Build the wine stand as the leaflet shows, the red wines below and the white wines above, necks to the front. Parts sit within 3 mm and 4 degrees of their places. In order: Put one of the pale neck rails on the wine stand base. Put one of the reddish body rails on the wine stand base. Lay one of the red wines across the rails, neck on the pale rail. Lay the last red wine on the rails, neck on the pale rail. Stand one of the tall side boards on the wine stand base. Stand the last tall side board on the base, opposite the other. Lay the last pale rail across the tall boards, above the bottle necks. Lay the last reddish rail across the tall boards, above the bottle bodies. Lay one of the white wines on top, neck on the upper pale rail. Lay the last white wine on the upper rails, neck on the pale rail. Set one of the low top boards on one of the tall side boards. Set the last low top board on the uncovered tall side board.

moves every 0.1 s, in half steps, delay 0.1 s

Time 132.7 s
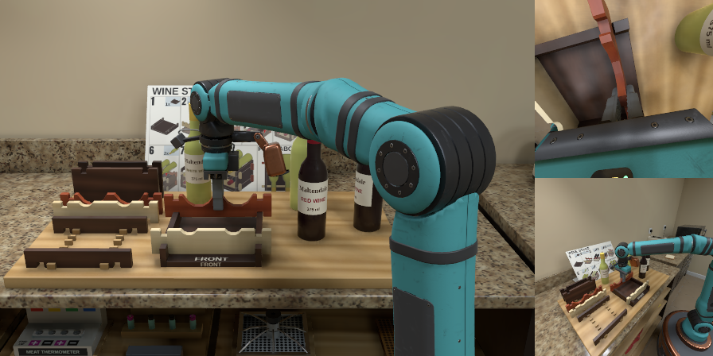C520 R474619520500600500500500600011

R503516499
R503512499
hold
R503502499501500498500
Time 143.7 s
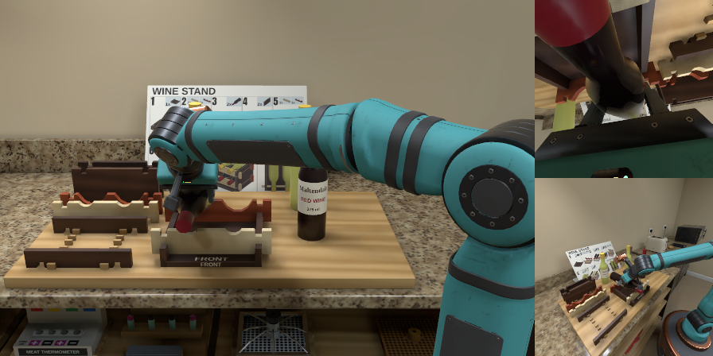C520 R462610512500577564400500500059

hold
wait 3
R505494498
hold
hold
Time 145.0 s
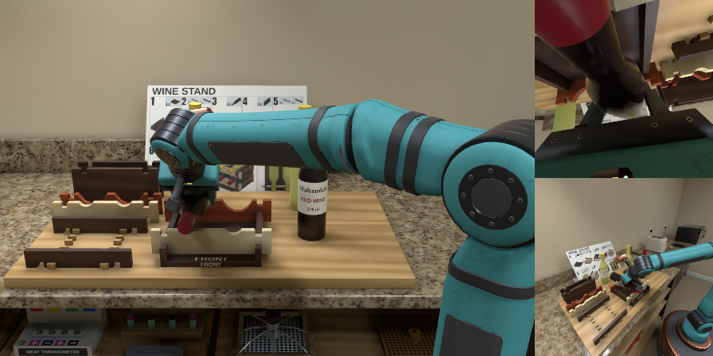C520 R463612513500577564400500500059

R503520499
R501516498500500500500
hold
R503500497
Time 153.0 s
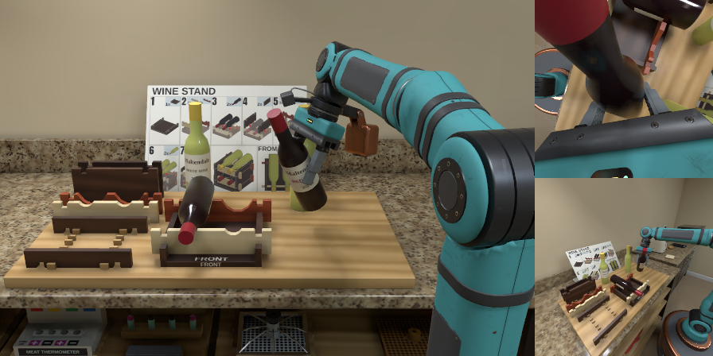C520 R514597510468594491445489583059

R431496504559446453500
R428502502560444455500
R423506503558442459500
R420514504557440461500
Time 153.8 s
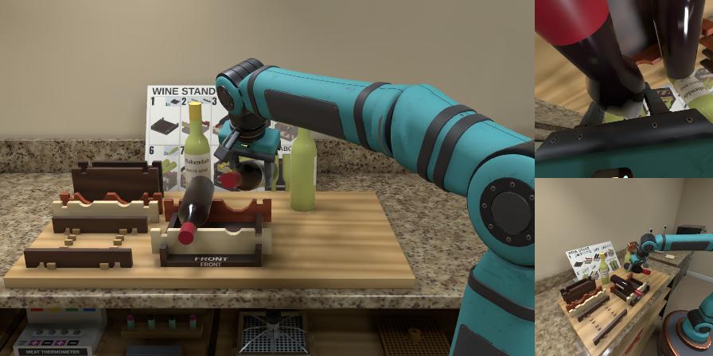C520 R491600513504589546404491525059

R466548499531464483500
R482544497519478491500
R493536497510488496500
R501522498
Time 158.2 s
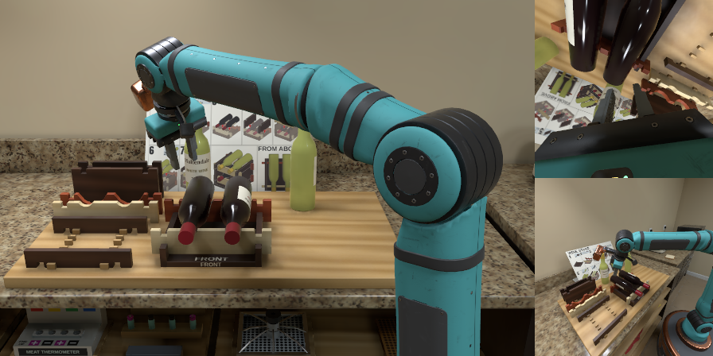C520 R454593522505593536424527441032

R374502590467432486500
R374508589467432491500
R377514588470430494500
R385522580471432497500
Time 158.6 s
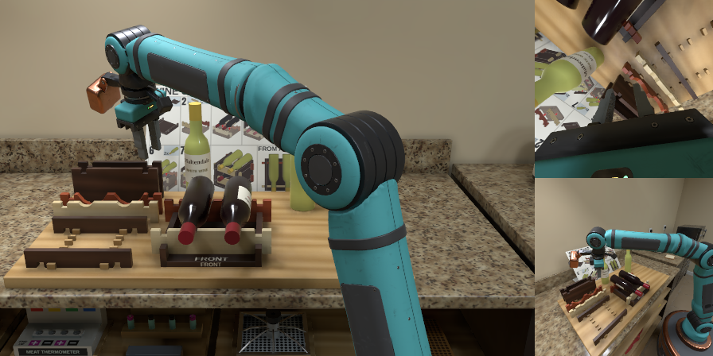C520 R434593536503598520454519413032

R399528571475436498500
R422534552478446500500
R447534534482456501500
R472532516488472502500
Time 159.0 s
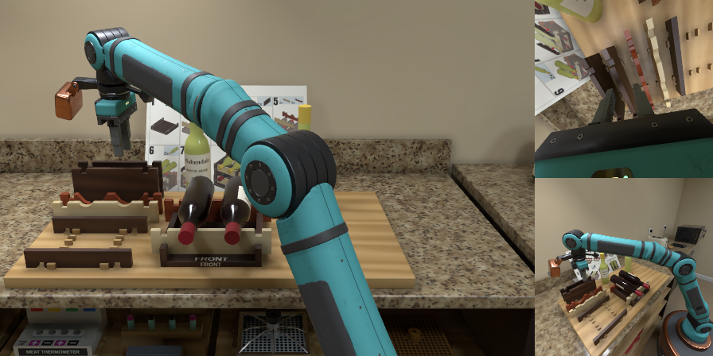C520 R416597548501600505488506401032

R489526506493484501500
R499518502
hold
hold
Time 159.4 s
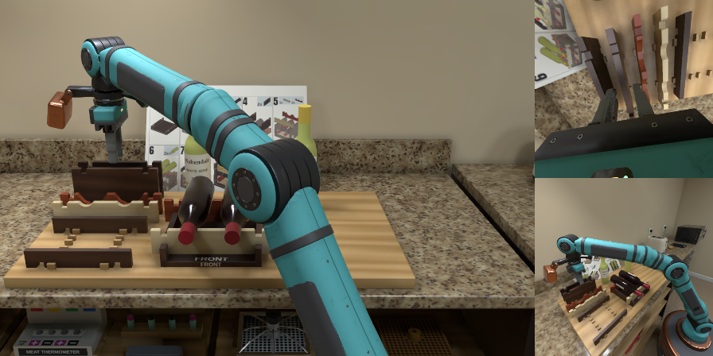C520 R412602550500600500501500400032

hold
hold
R502510496
R502524496
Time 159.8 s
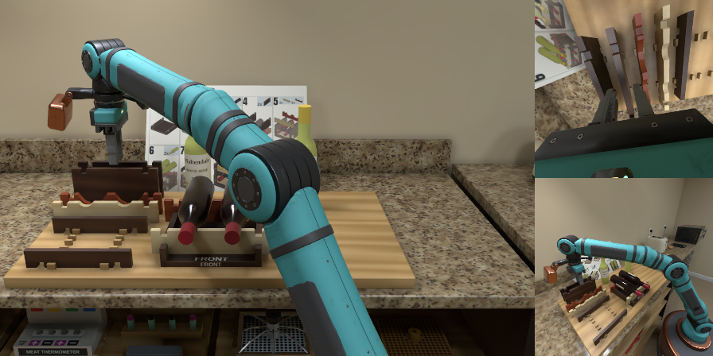C520 R412603551500600500501500400032

R502550496
R503568499
R503568499
R503554499
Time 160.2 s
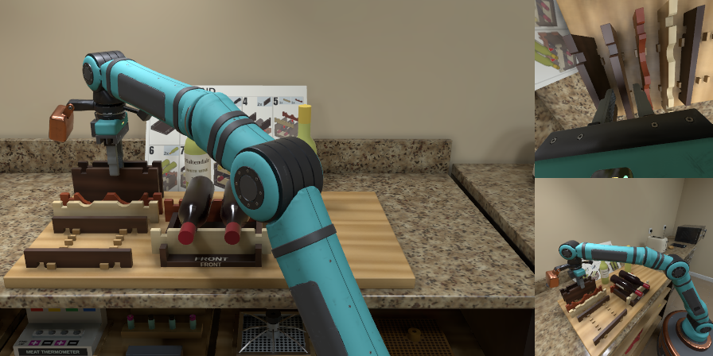C520 R412611551500600500501500400032

hold
R503512497500502500468
hold
hold
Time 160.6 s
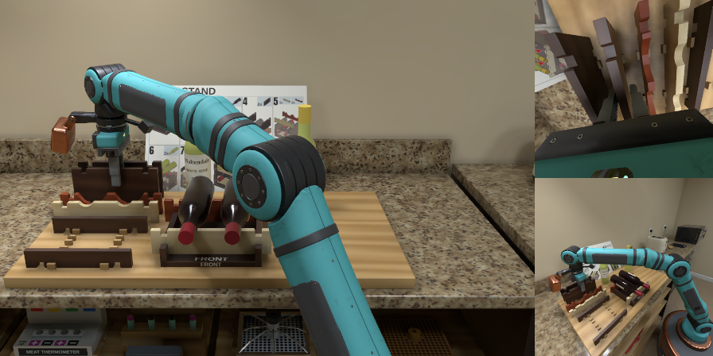C520 R412617551500600500500500400012

hold
R503496499
R503486499
R503470499
R503440497502496501500
R505410493501490503500
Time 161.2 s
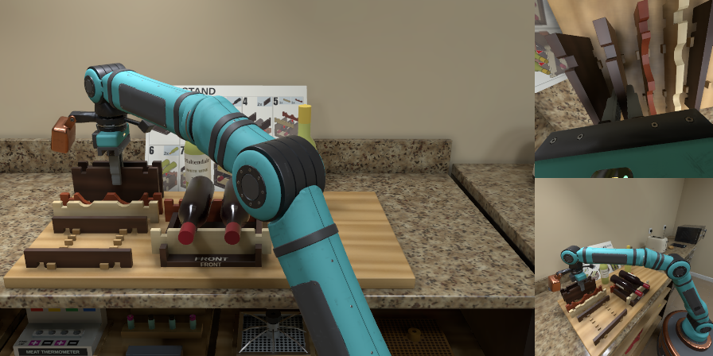C520 R412616551500600500500500400011

R514392482500476500500
R526390468500462500500
R544410447500446500500
R559432427500432500500
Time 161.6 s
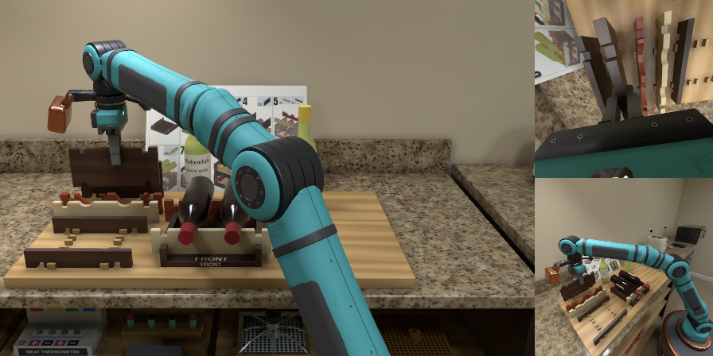C520 R414601549500600500510500400011

R571458413500422500500
R578476405500418500500
R583488400500416500500
R585492399500416500500
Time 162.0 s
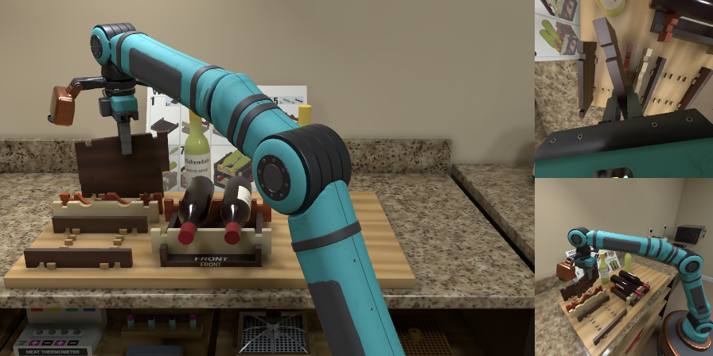C520 R423593537500600501548501412011

R586492397500416500500
R585490399498416499500
R584488401498416499500
R580488407498418499500
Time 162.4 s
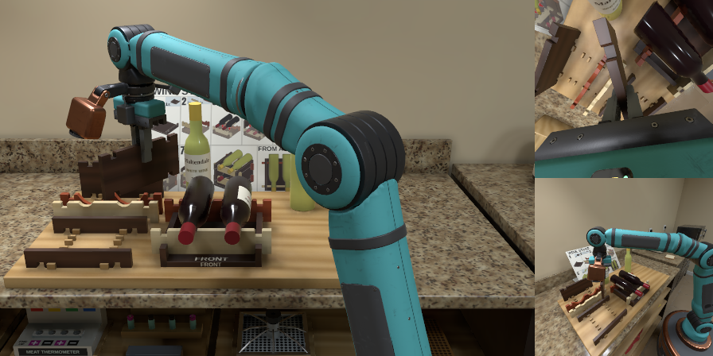C520 R436593521500600501582501443011

R571494419500424500500
R559504431500434500500
R542520450501448498500
R526534468499462497500
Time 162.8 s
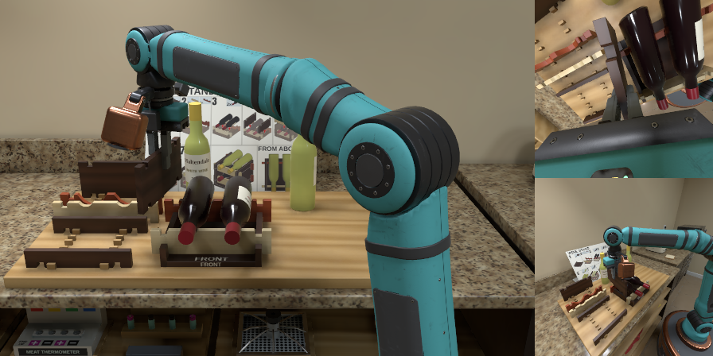C520 R448592508499600500598501482011

R513538484498476499500
R507532494
R505518498500496500500
hold
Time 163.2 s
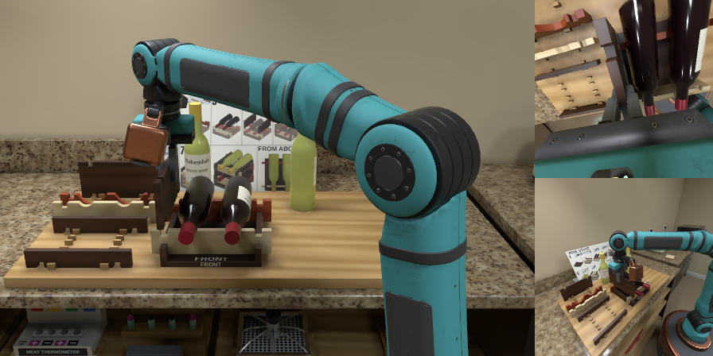C520 R451598504500600500600500500011

hold
hold
hold
R503502497
R503506497
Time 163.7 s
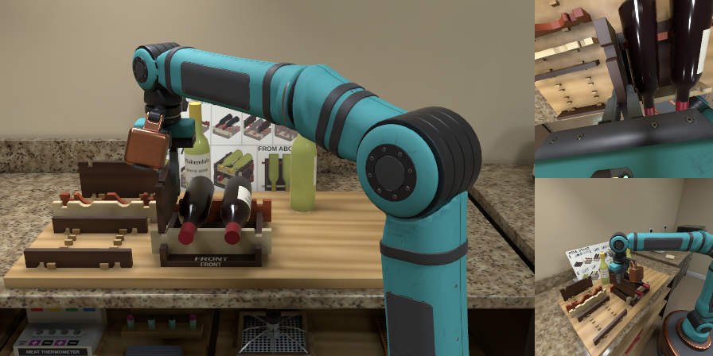C520 R451599504500600500600500500011

R503510497
R502512496
R502512496
R502512496
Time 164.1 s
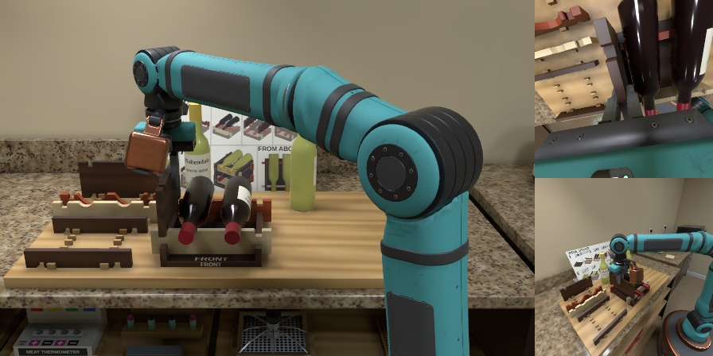C520 R451601504500600500600500500011

R503512497499500502500
R503512499
R503512499
R503512499
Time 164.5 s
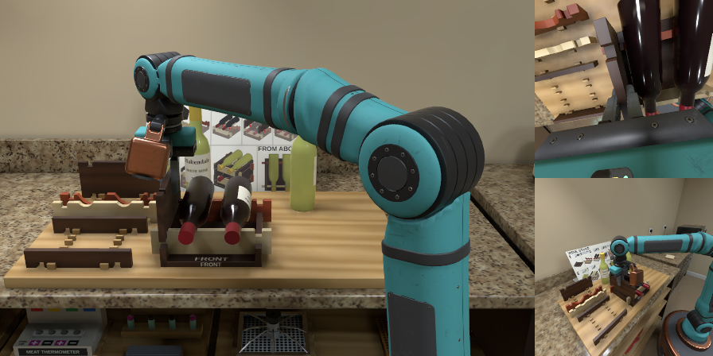C520 R451603504500600500600500500011

R503514497
R502518496
R502518496
R502496496
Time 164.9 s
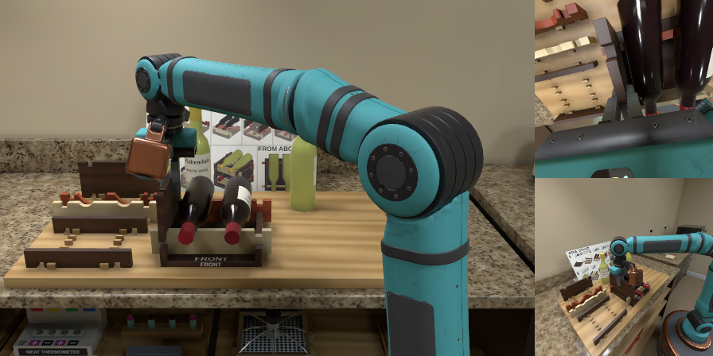C520 R451604504499600499600501500012

hold
hold
R503490499497500501500
hold
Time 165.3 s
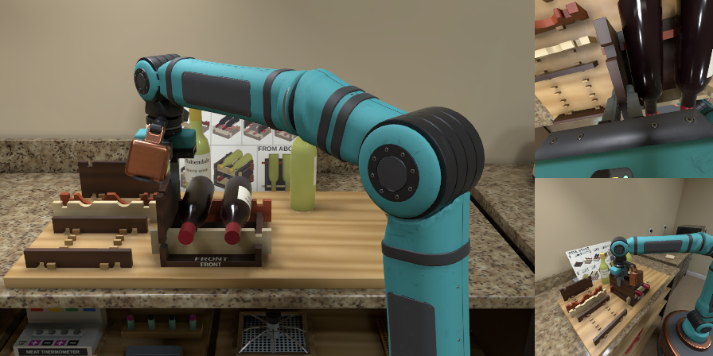C520 R451604504500600500600500500011

hold
R503494497500500500500
R502492496
hold
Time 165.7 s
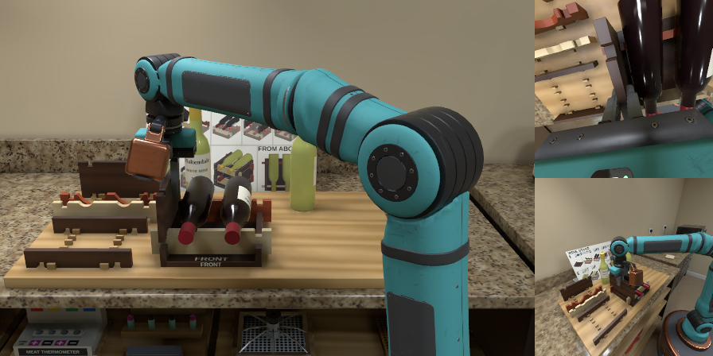C520 R451604504500600500600500500011

hold
R503496497500500500500
R503500497
R503504497
R503508497
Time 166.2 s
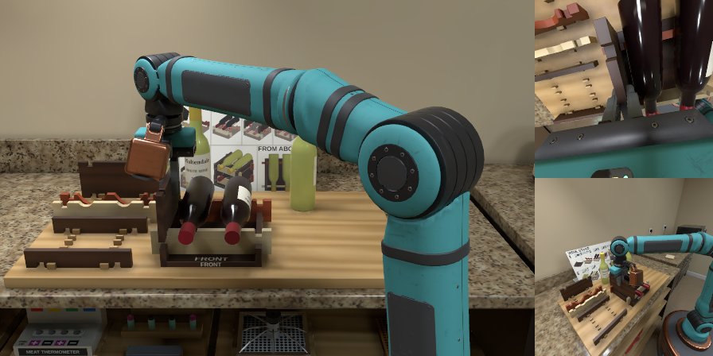C520 R451604504500600500600500500011

R501510498
R501510498500500500500
R501506498
R503504497
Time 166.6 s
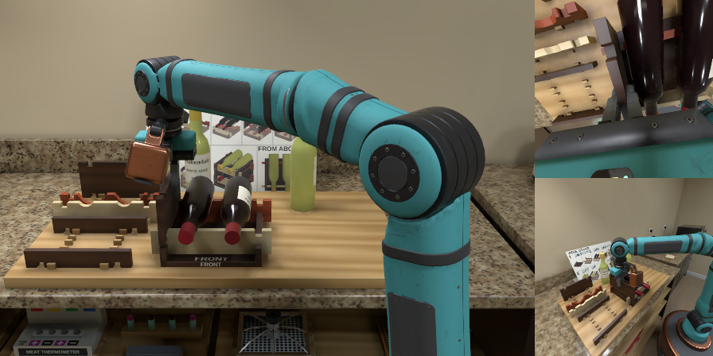C520 R451605504500600500600500500011

hold
hold
hold
R503498499498500499512
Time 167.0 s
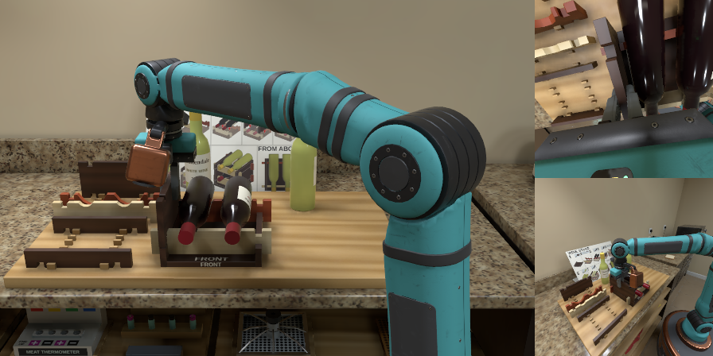C520 R451606504500600501600500500011

R503496499
hold
hold
hold
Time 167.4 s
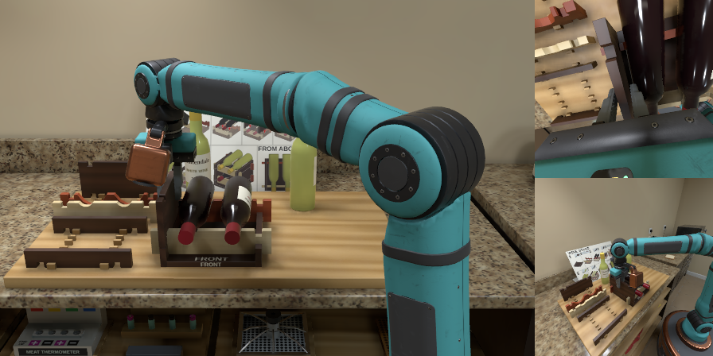C520 R451606504500600500600500500023

R501494498
R502484496
R502468496
R503438497
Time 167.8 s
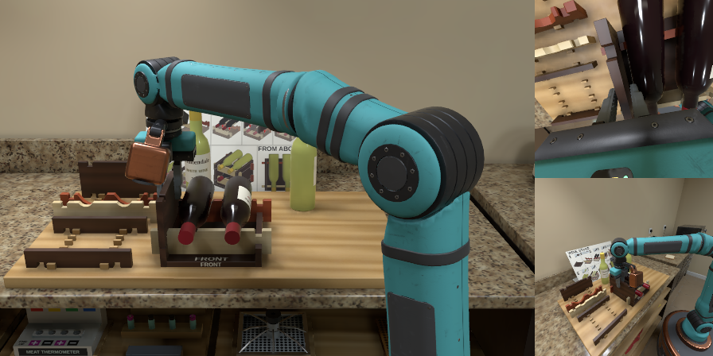C520 R451605504500600500600500500023

R503410499502504501500
R501396507500520500500
R499400517500542500500
R491426537500564500500
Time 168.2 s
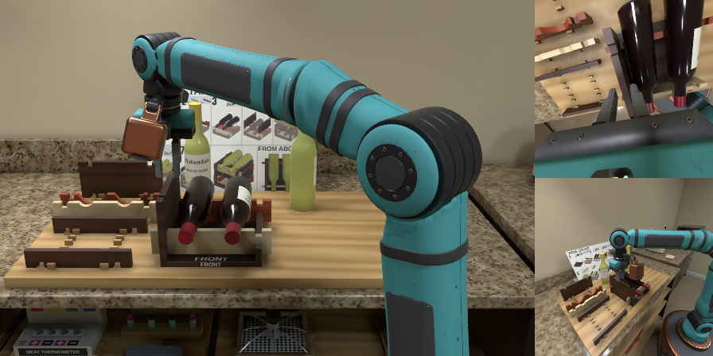C520 R451592504500600500600500495023

R480452559500580500508
R464478581500588500500
R450496600500590500500
R436510612500588500500
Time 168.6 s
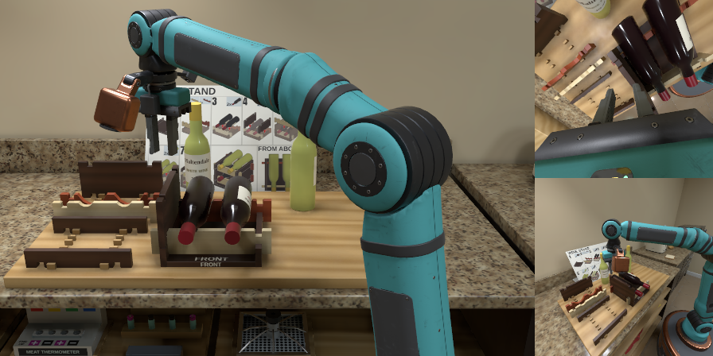C520 R447585513500600500589500455031

R426518621502586501500
R419524627502582501500
R414528629502578501500
R410532629502574501500
